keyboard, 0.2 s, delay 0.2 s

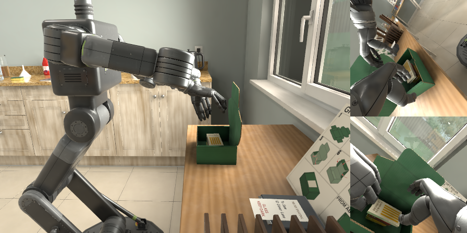R 141 276 944, 30 95 -2, 95 -30 -4, 70, tips 15 4 124, 21 89 125, 4 89 125, -13 89 121, -27 88 110. L 112 333 1078, 30 95 -7, 5 6 100, 42, tips 14 -18 124, 21 -75 125, 4 -76 126, -12 -77 122, -27 -78 109. Base. Camera 1216, -1 29 96, 100 3 0

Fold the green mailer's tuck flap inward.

R> a2 r27 s5 e1 l7
